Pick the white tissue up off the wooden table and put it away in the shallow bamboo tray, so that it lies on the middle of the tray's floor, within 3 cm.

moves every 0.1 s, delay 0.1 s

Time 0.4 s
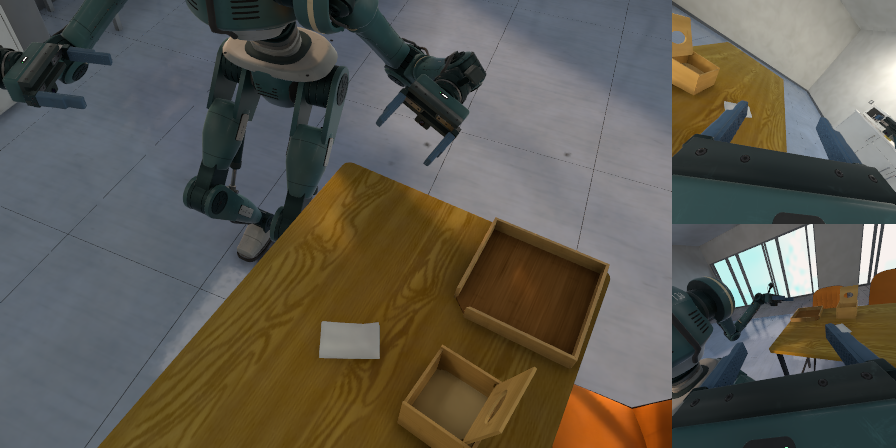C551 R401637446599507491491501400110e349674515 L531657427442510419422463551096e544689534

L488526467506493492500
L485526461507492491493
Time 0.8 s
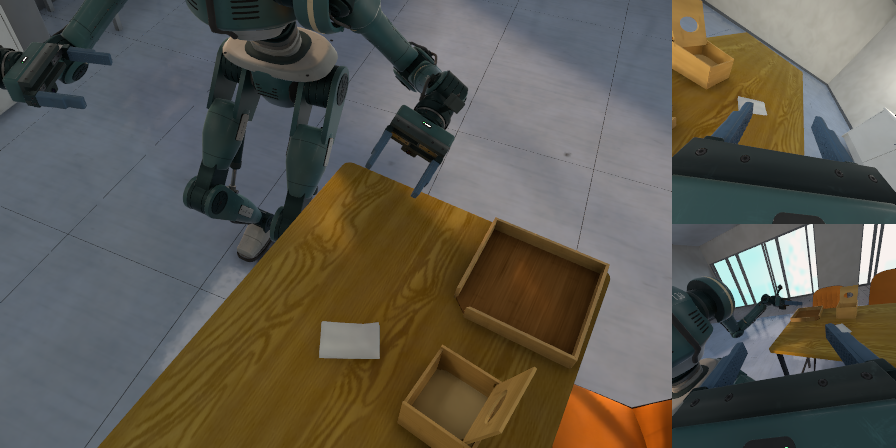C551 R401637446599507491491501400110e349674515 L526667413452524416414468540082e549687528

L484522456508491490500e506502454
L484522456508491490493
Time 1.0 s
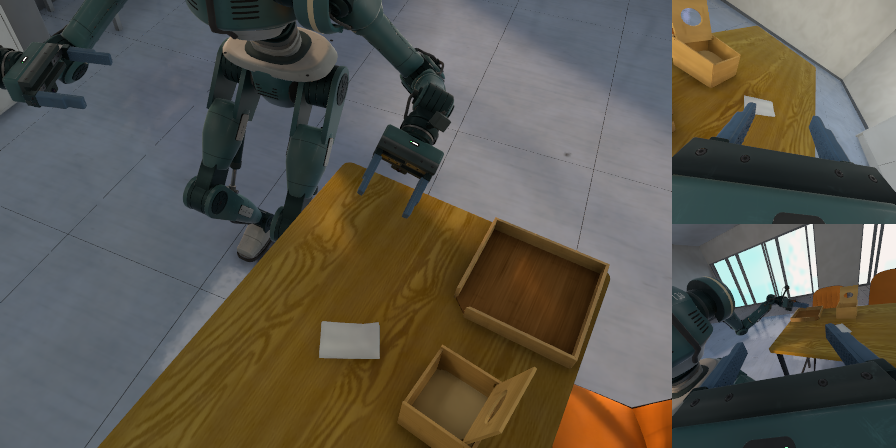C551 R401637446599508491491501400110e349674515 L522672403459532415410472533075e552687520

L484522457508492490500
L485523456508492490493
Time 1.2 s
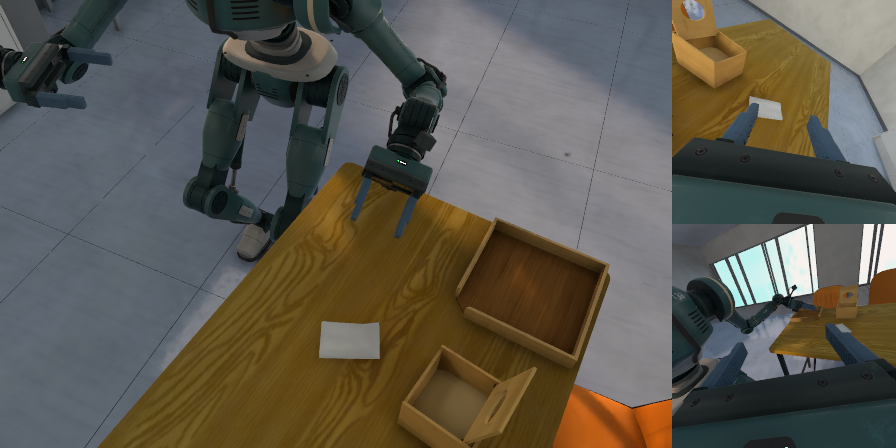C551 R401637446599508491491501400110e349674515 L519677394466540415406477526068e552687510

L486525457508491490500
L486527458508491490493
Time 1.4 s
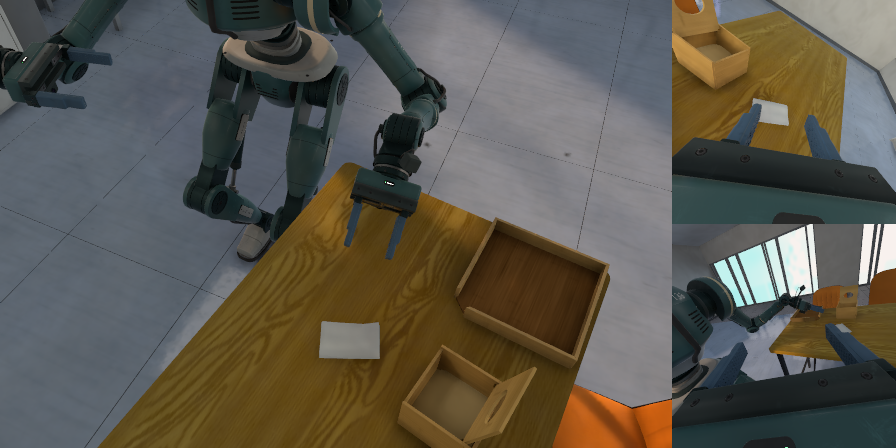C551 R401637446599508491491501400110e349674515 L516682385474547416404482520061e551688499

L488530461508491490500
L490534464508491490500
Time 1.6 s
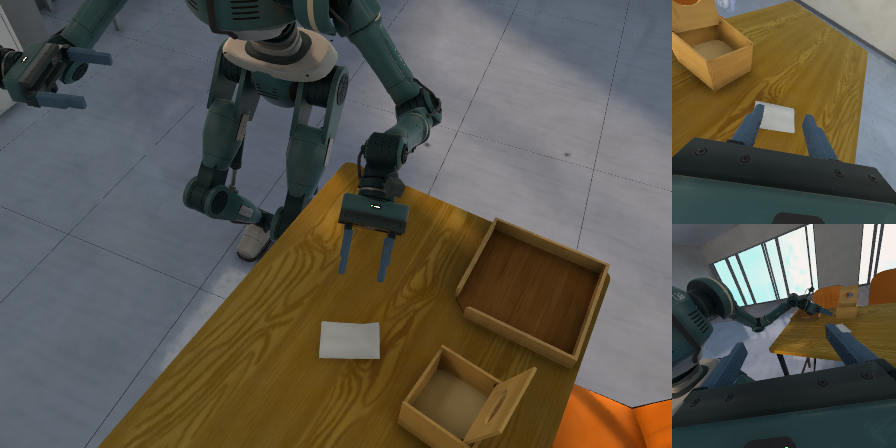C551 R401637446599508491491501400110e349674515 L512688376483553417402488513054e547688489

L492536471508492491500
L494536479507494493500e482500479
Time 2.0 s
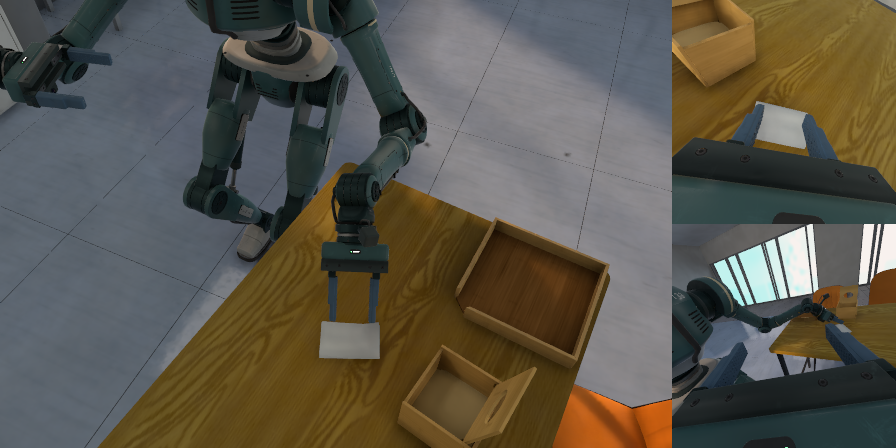C551 R401637446599508491491501400110e349674515 L509702365497563423400499502054e538688476

L500514496e506495497
L500506499
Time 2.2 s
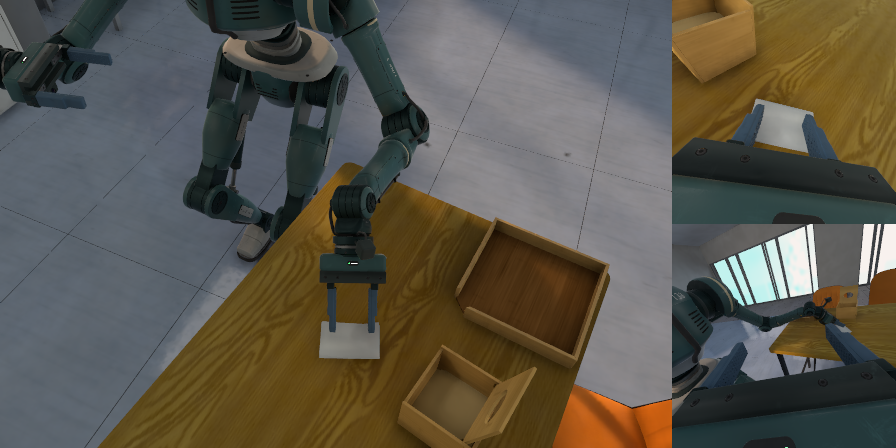C551 R401637446599507491491501400110e349674515 L509707364499563423400500501054e539687475

hold
hold
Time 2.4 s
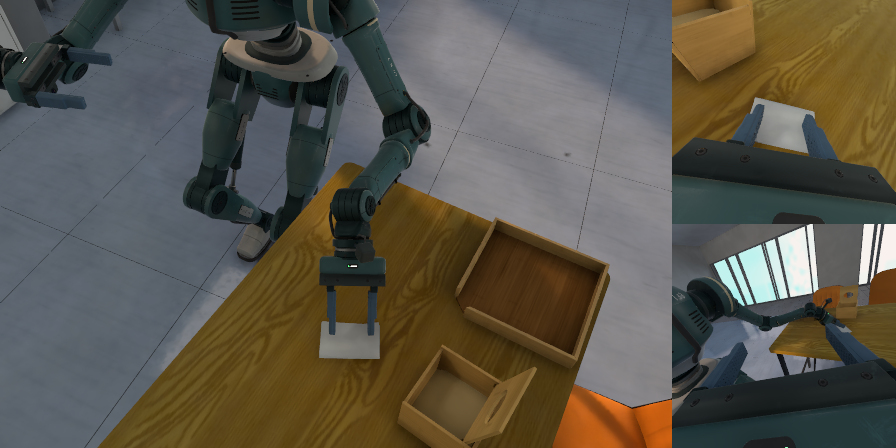C551 R401637446599507491491501400110e349674515 L509708364499563423400500501054e539686474

hold
L499501500
L499503500e502498499
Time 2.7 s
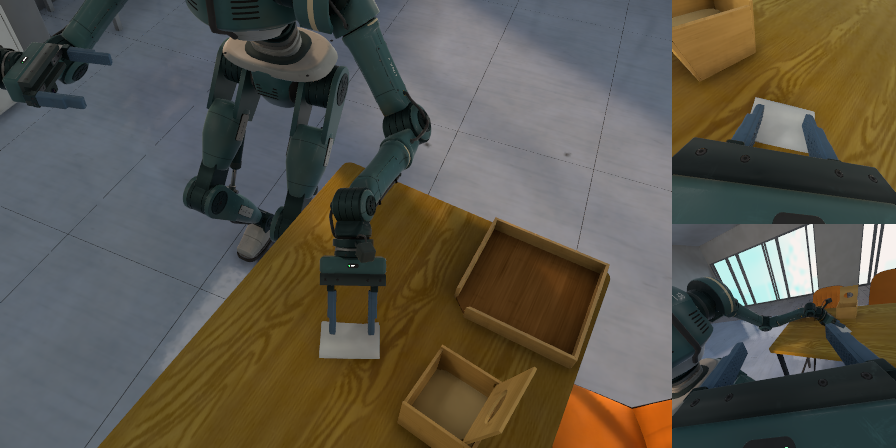C551 R401637446599507491491501400110e349674515 L509707364499563423400500501054e540686474

L499505500e503496499
L500505499e504496499
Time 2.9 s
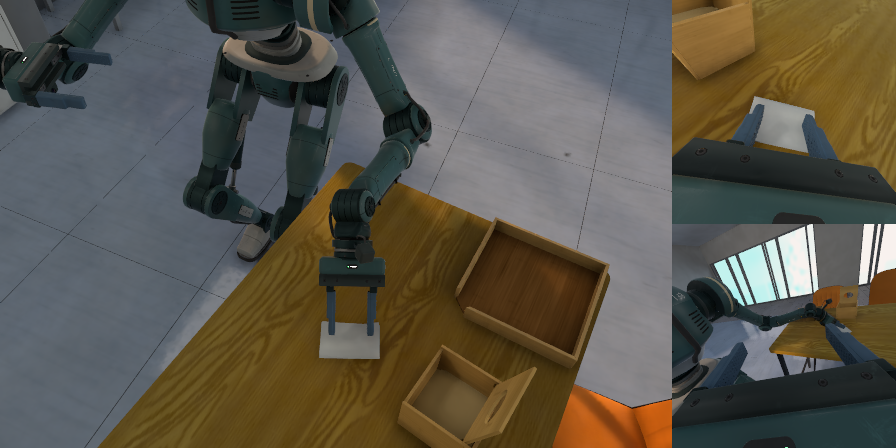C551 R401637446599507491491501400110e349674515 L509708364499563423400500501054e540686474

L499505500e503497499
L499505500e503498499
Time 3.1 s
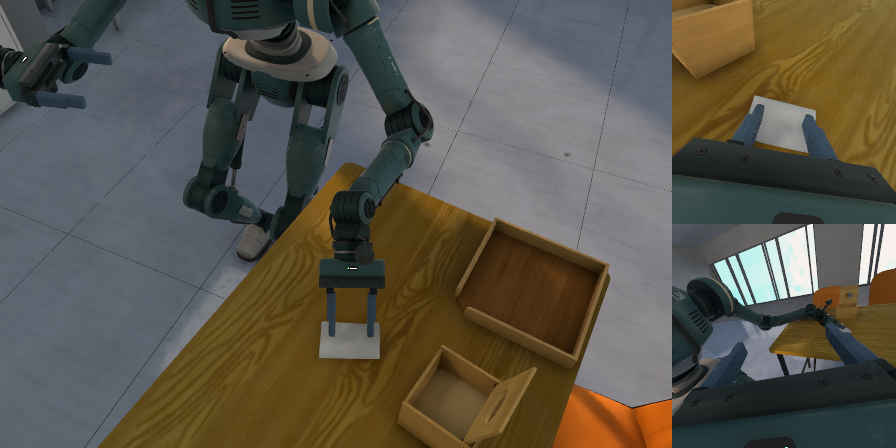C551 R401637446599507491491501400110e350674515 L509709364499563423400500501054e541685474

L500505500e504497499
L500506500e504497498
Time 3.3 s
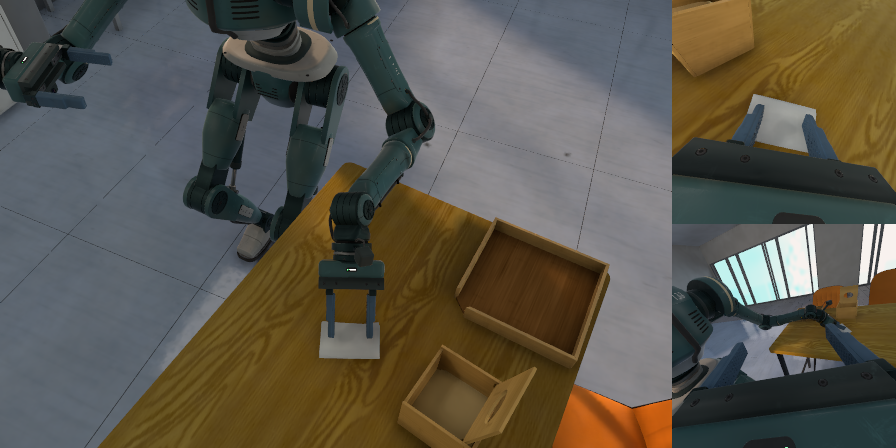C551 R401637446599507491491501400110e350674515 L509710364499563423400500501054e541685474

L500505500e504496499
L500505500e504496499
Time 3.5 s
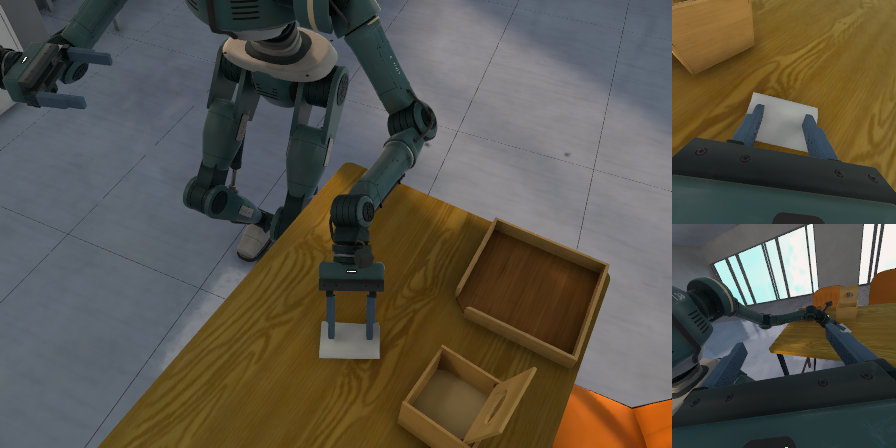C551 R401637446599507491491501400110e349674515 L509712364499563423400500501054e542684474

L500506500e504496498
L500506500e504496498
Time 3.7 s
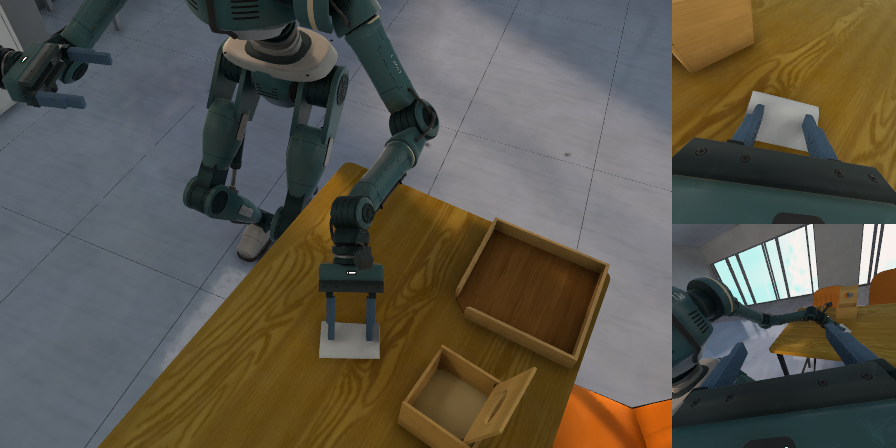C551 R401637446599507491491501400110e349674515 L509713364499563423400500501054e543683474

L500507500e504495498
L500500500e499501500
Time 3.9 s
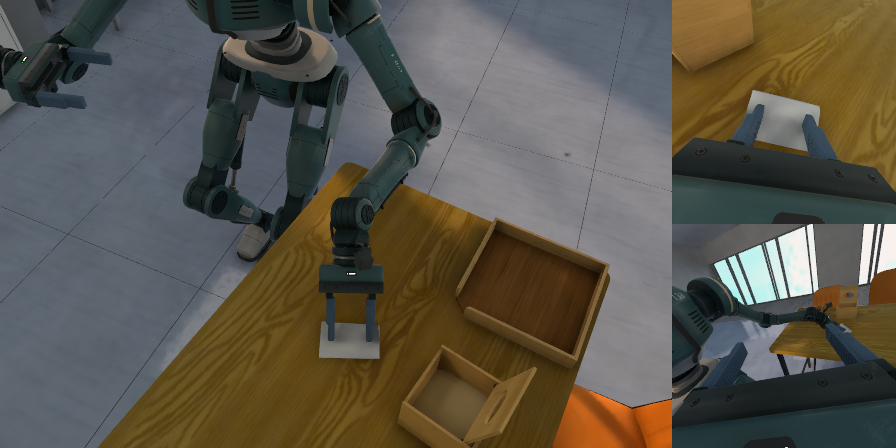C551 R401637446599507491491501400110e349674515 L509713364499563422400500501054e544682473

hold
hold
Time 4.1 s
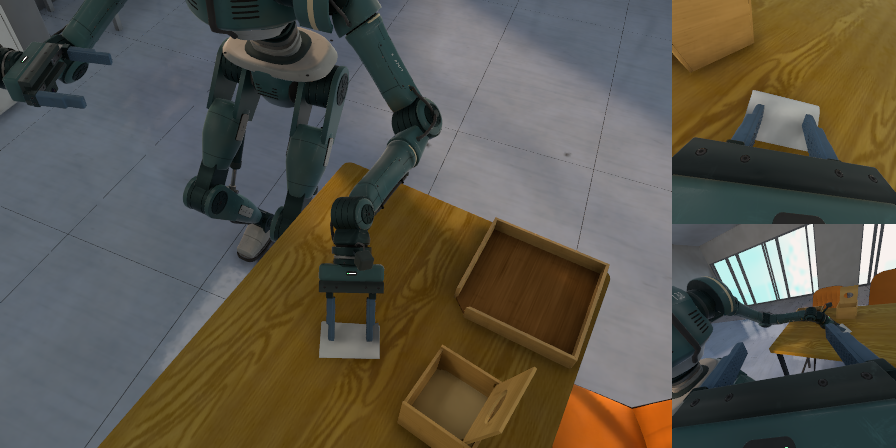C551 R401637446599507491491501400110e349674515 L509713364499563422400500501054e544682473

hold
hold
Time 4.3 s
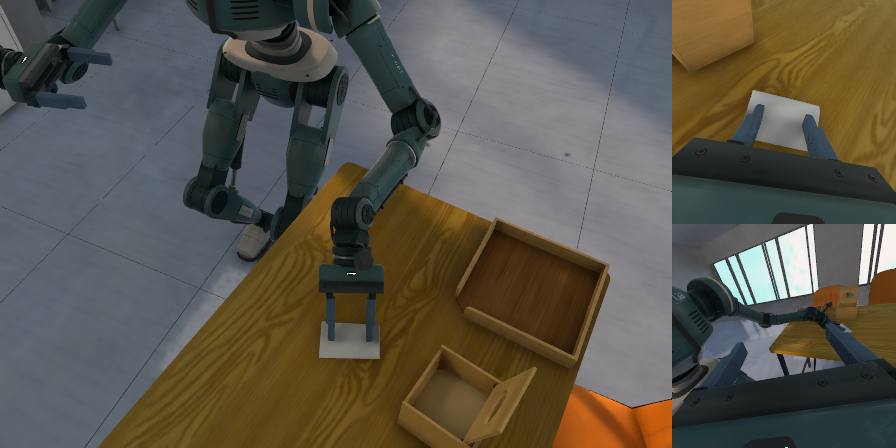C551 R401637446599507491491501400110e349674515 L509713364499563423400500501054e544683473

hold
L500501500500500500490
L500502500500500500490
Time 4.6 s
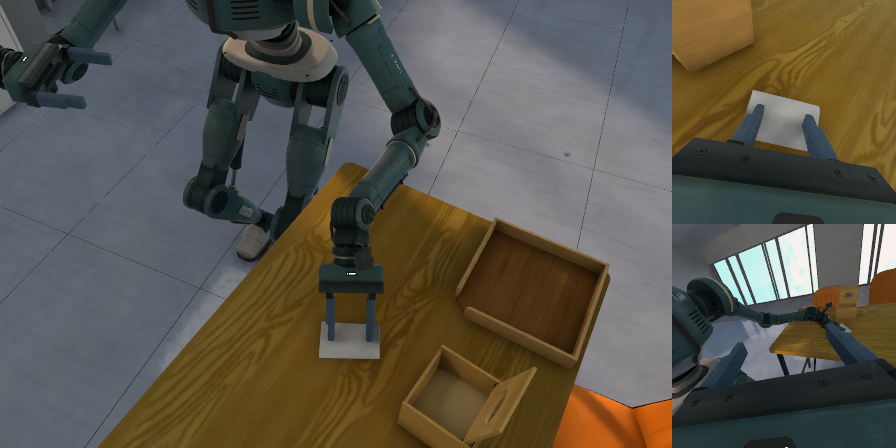C551 R401637446599507491491501400110e349674515 L509713364499563423400500501054e544683473

L500502500500500500490
L500502501501500500490
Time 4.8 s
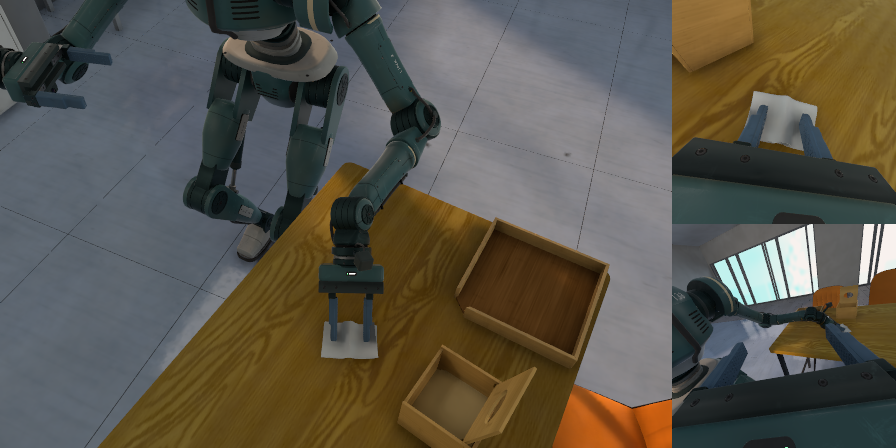C551 R401637446599507491491501400110e349674515 L509713364499563422400500501044e544683473

L500502501501500500490
L501502500501500500490
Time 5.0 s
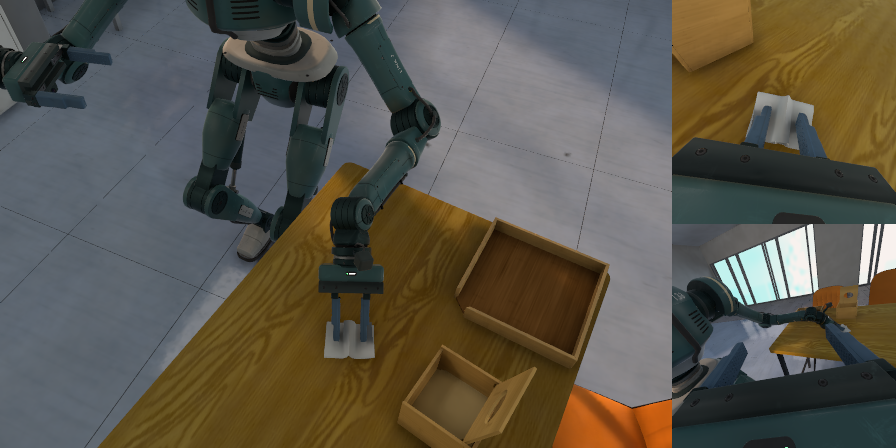C551 R401637446599507491491501400110e349674515 L509713364499563423400500502035e544683473

L500502500500500500490
L500502500500500500490
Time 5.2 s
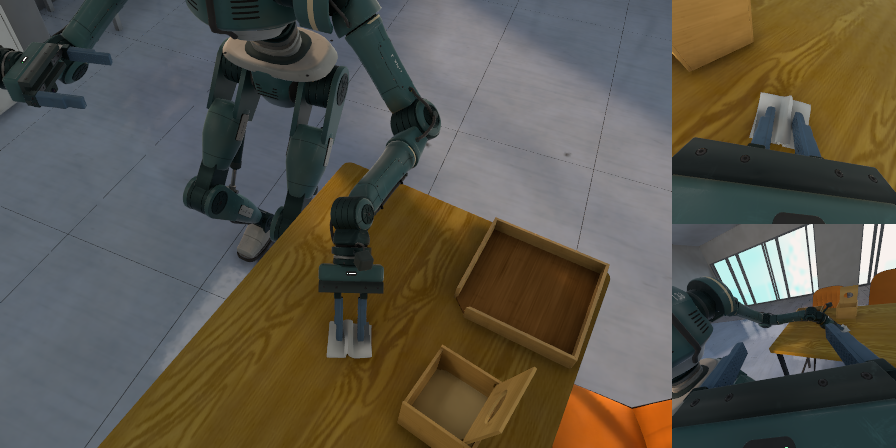C551 R401637446599507491491501400110e349674515 L509713364499563423400500502025e544683473

L500502500500500500490
L501502500501500500493
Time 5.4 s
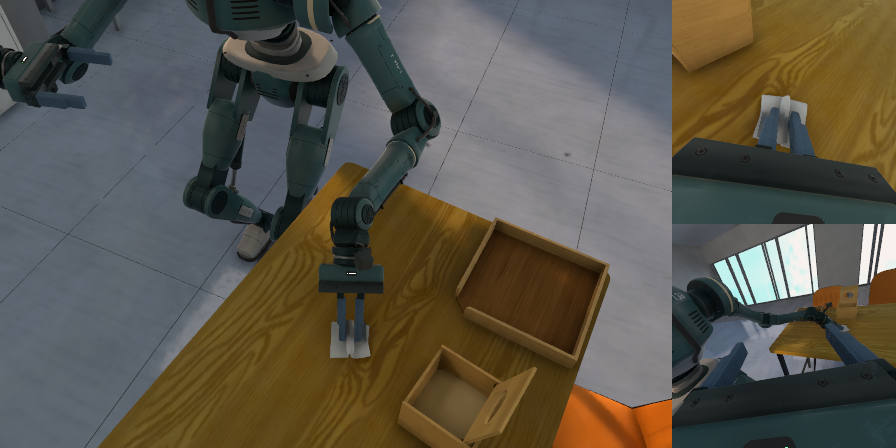C551 R401637446599507491491501400110e349674515 L509713364499563422400500502015e544683473

L500502500501500500495
L500502500
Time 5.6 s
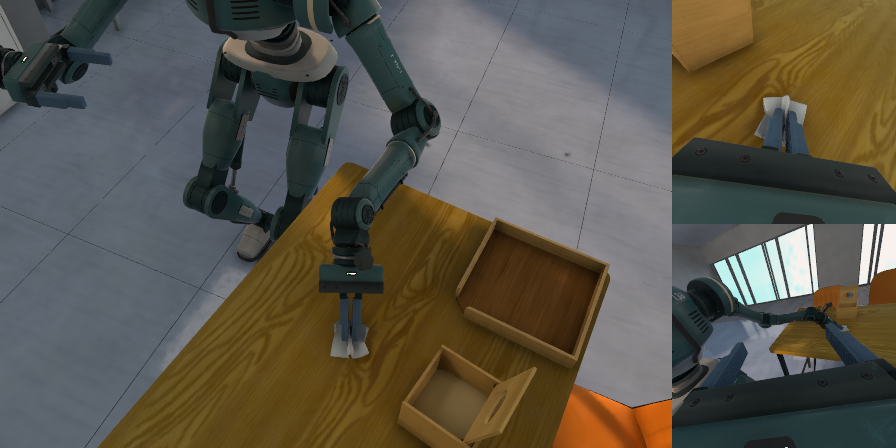C551 R401637446599507491491501400110e349674515 L509713364499563422400500502006e544683473

hold
hold
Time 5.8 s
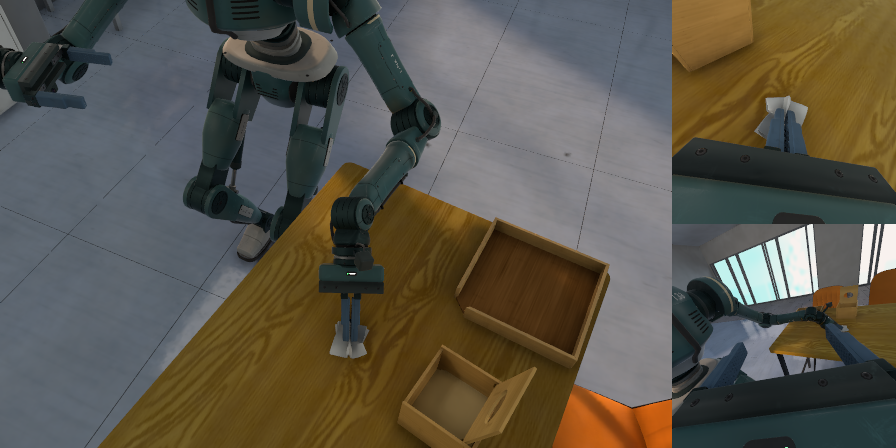C551 R401637446599507491491501400110e349674515 L509713364499563423400500502003e544683473

hold
L501493501
L502484501
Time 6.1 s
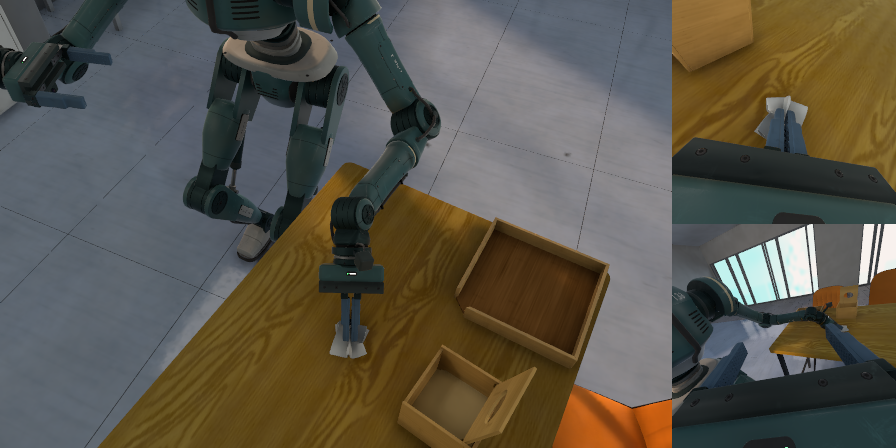C551 R401637446599507491491501400110e349674515 L509713364499563423400500502003e544683473

L505474501
L509470502
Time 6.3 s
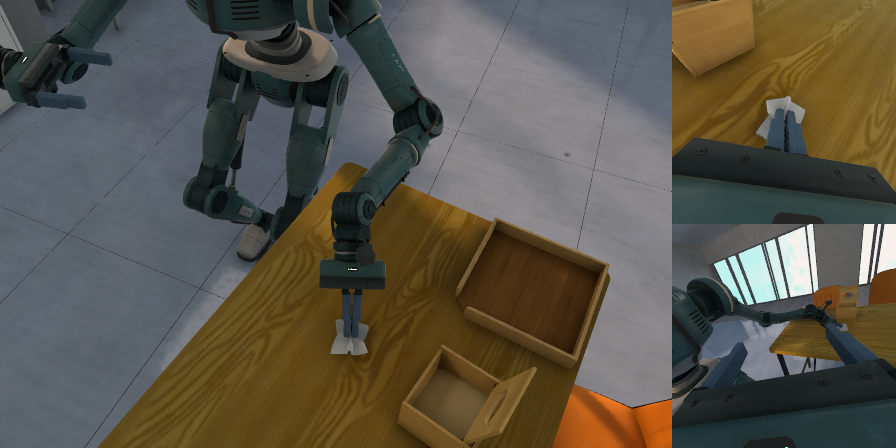C551 R401637446599507491491501400110e349674515 L509709364499564423400500502003e545682473

L511473503
L511480503
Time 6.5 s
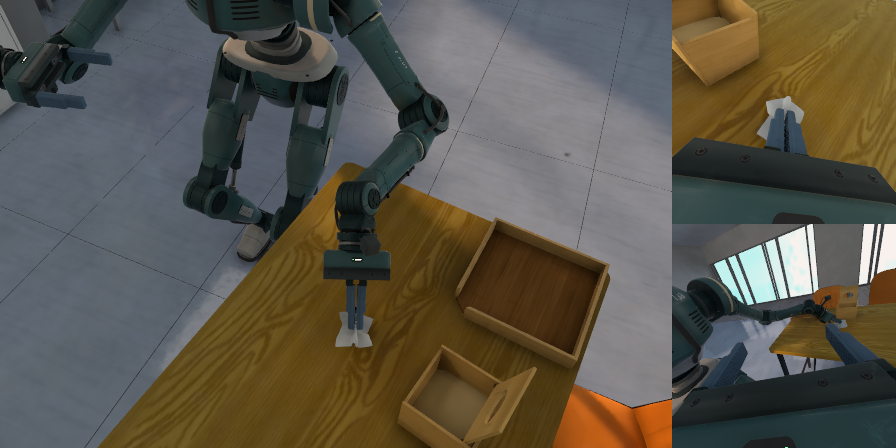C551 R401637446599507491491501400110e349674515 L511702365499563423400500502003e547679473

L507490502
hold
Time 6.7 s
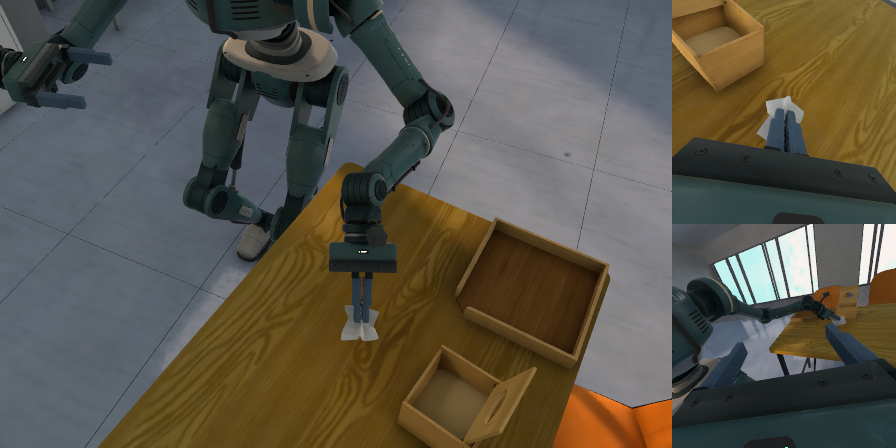C551 R401637446599507491491501400110e349674515 L514698365499564423400500502003e550677473

hold
hold
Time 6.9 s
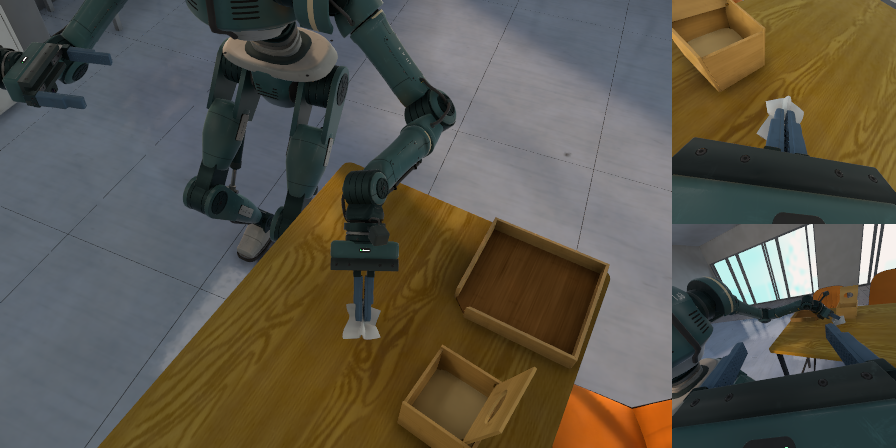C551 R401637446599507491491501400110e349674515 L514698365499564423400500502003e550677473

hold
L500500500
L505496501500498500500
L514488504500495500500
L528483507501491500500
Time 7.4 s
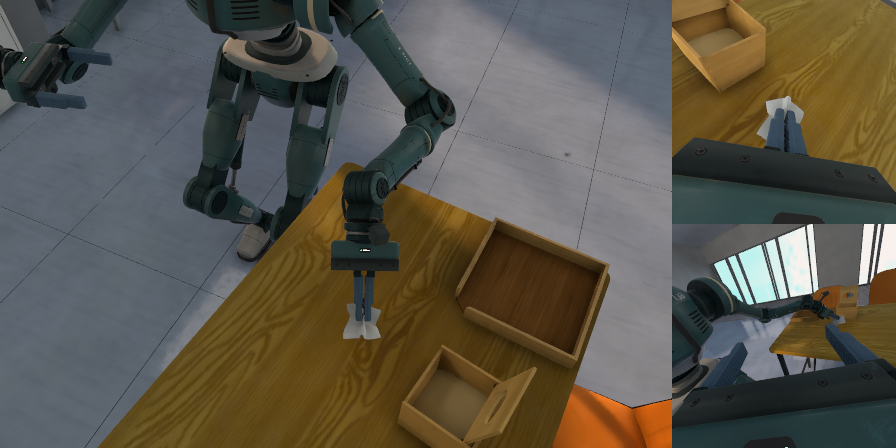C551 R401637446599507491491501400110e349674515 L515698365499564423400500501003e551676473

L541482512502487500500
L551485515502485501500
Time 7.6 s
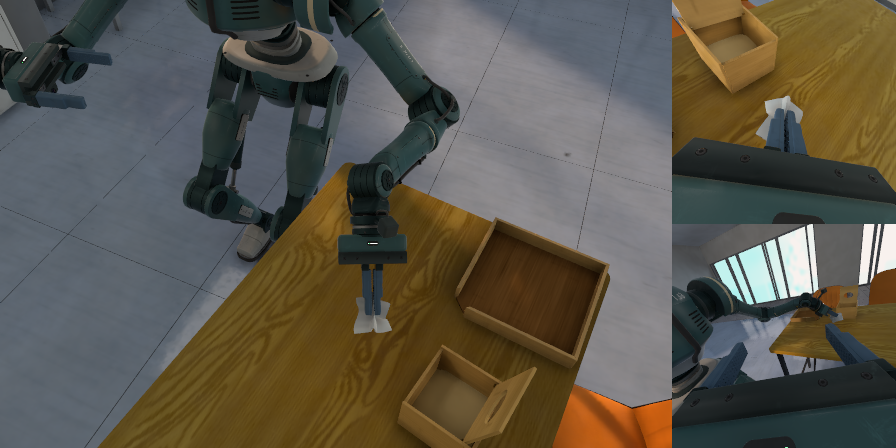C551 R401637446599507491491501400110e349674515 L520694367504564423400500495003e553675474

L554489516502485501500
L555492516502484501500
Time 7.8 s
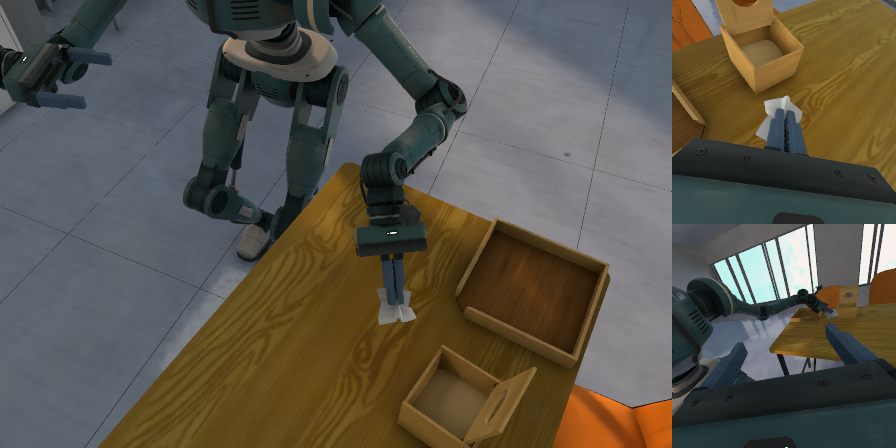C551 R401637446599507491491501400110e349674515 L530691370512565425401499484003e557672477

L555495516502484500500
L556499516503484500500
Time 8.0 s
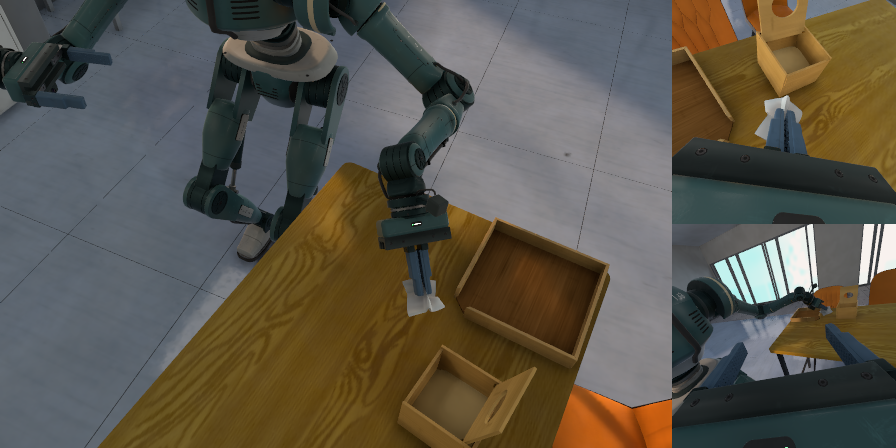C551 R401637446599507491491501400110e349674515 L542689374519566428404499473003e560671481

L557503516503484501500
L556506517502484501500
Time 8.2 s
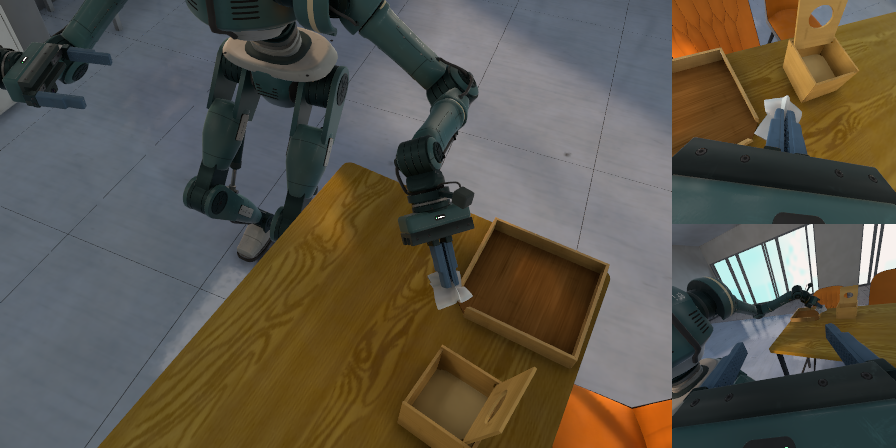C551 R401637446599507491491501400110e349674515 L554689377527568432407499462003e562670484

L555510518502484500500
L553516517503484500500e506497511
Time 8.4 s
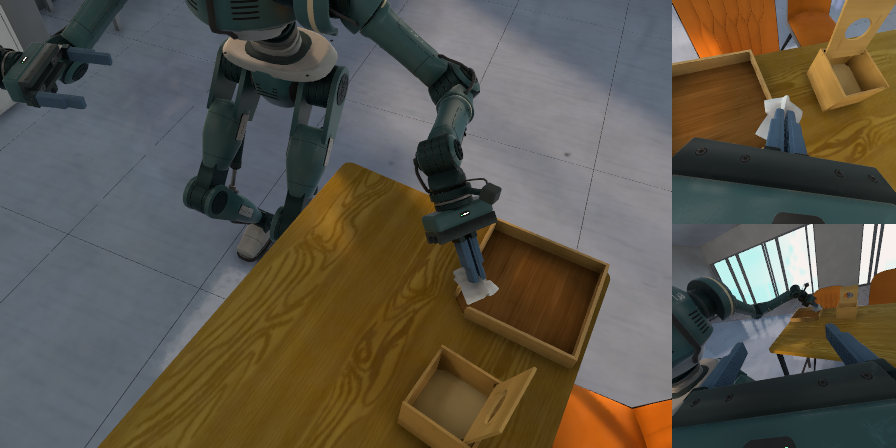C551 R401637446599507491491501400110e349674515 L565690381534569436412499452003e563670487

L551522516503484500500e509490508
L544526513502487500500e511486508
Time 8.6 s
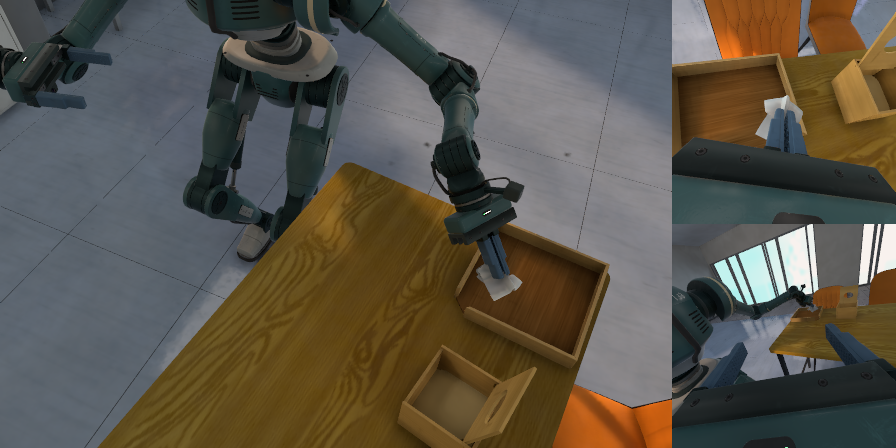C551 R401637446599507491491501400110e349674515 L577693385541571442418500442003e564670489

L533528510501492500500e507492508
L521528507
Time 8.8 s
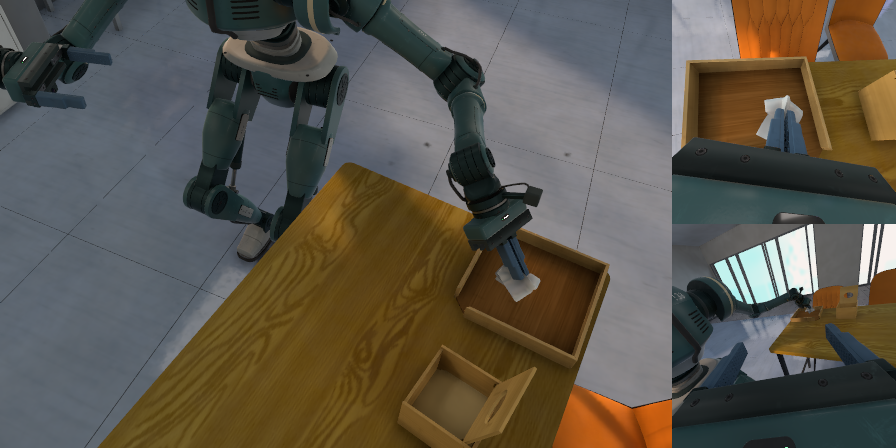C551 R401637446599507491491501400110e349674515 L586699388546572448425500434003e566667491

L513525504
L507519502
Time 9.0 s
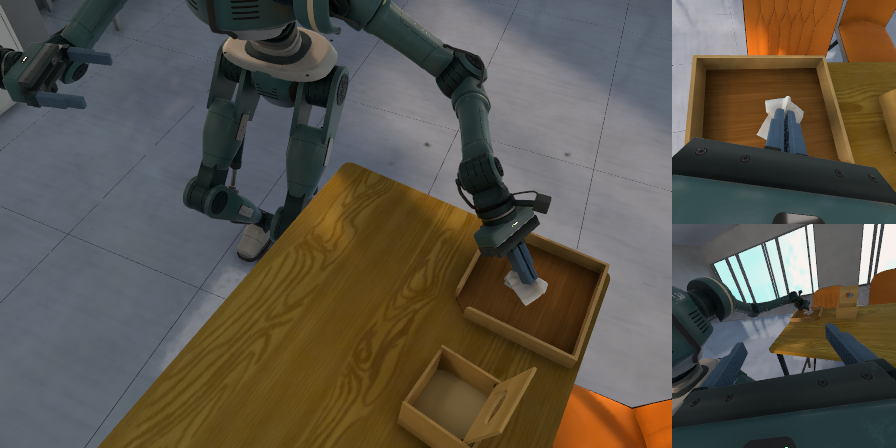C551 R401637446599507491491501400110e349674515 L591705390547572449426501432003e567667492

L503513501
L500507500
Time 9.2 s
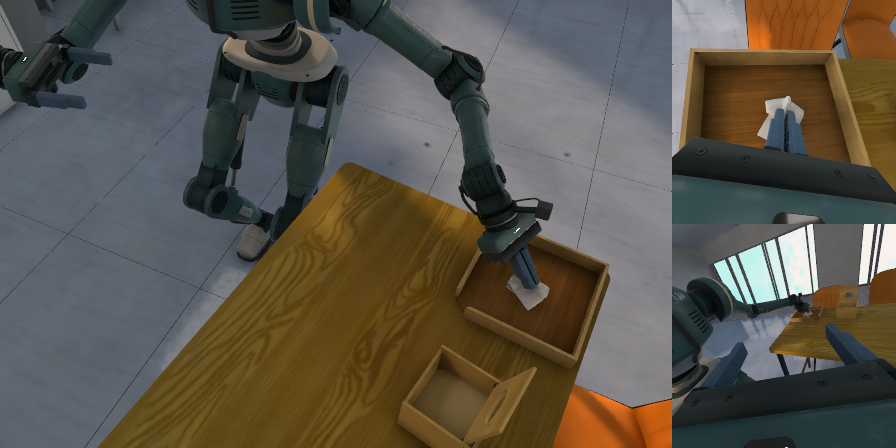C551 R401637446599507491491501400110e349674515 L593709390548572449426501432003e566668493

L500503500
hold
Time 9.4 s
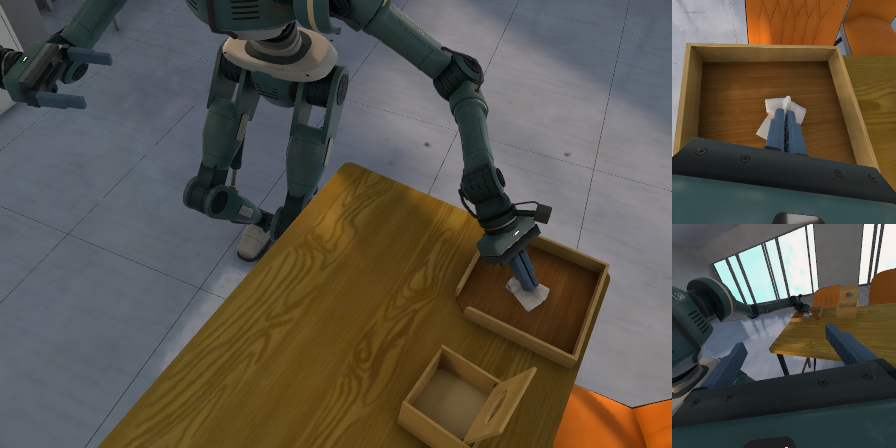C551 R401637446599507491491501400110e349674515 L593711390547572449426501432003e566669493

hold
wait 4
L500499500500500500540
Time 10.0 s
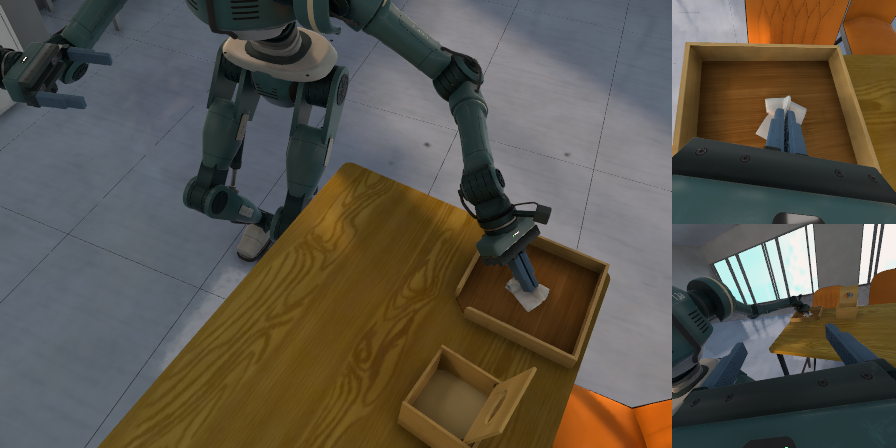C551 R401637446599507491491501400110e349674515 L593711390548572449426501432003e566669493

L500499500500500500540
L500498500500500500540
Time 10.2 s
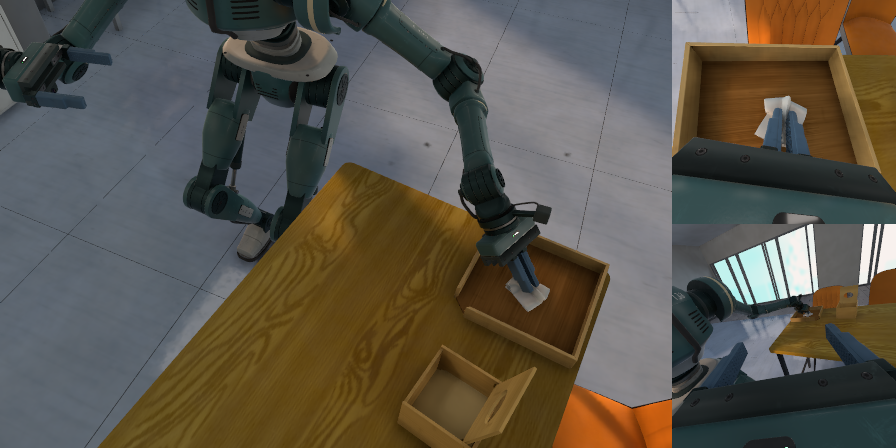C551 R401637446599507491491501400110e349674515 L593711390547572449426501432012e566669493

L500497500500500500540
L500492500500500500540
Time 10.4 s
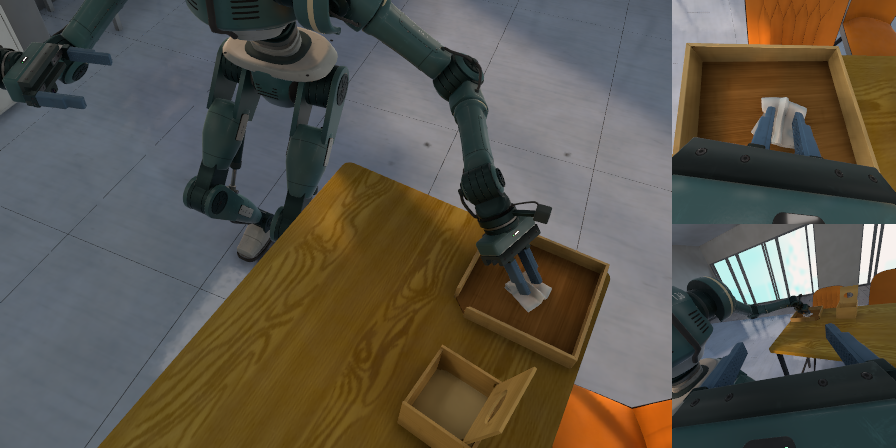C551 R401637446599507491491501400110e349674515 L593710390547572449426501432030e566669493

L499485501
L497475503
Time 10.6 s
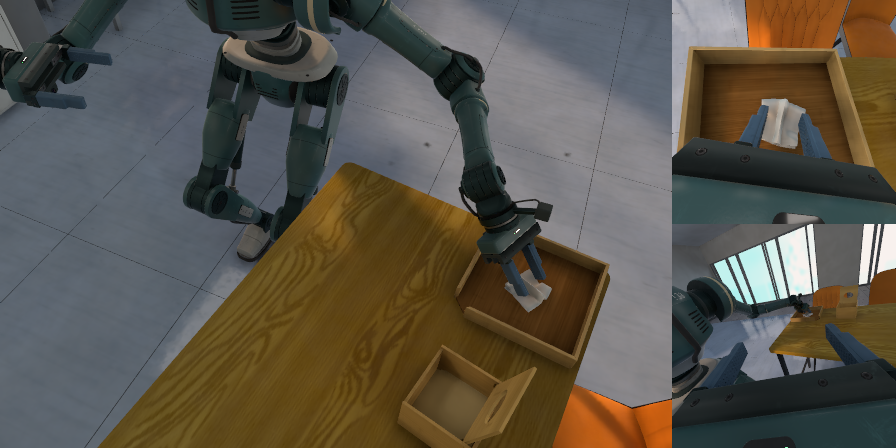C551 R401637446599507491491501400110e349674515 L593708390548572449426501432048e566668493

L495467505
L491461508
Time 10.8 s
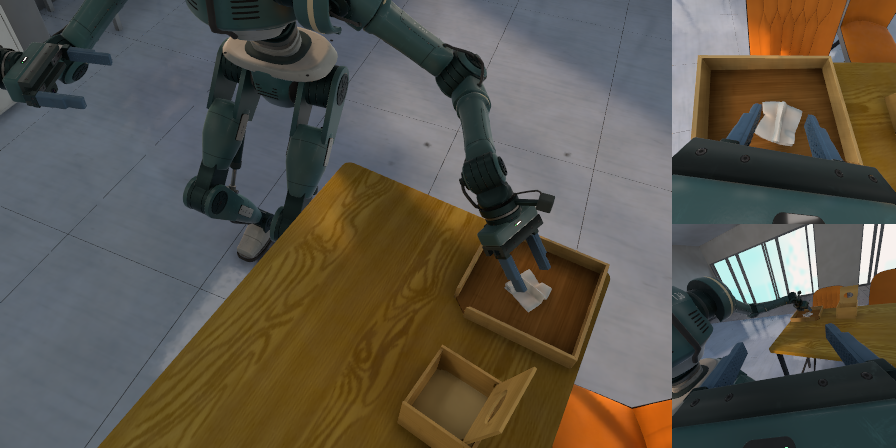C551 R401637446599507491491501400110e349674515 L592702391547572449426501432065e567667494

L488460511
L488466512
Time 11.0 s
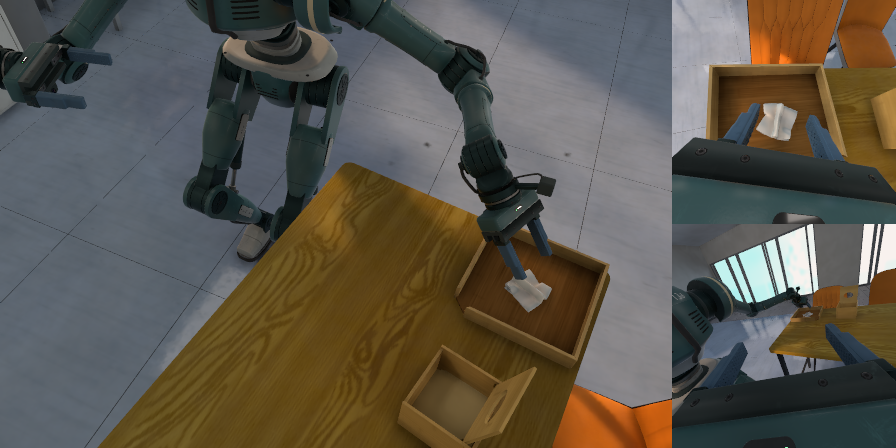C551 R401637446599507491491501400110e349674515 L590694393547572449426501432065e568666495

L491475511
L495488507
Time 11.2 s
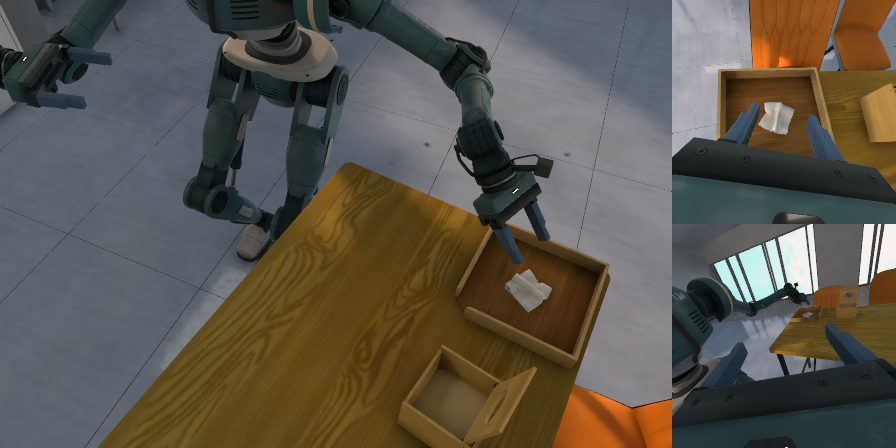C551 R401637446599507491491501400110e350674515 L588687396547572449426501432065e569665496

L498496502
hold
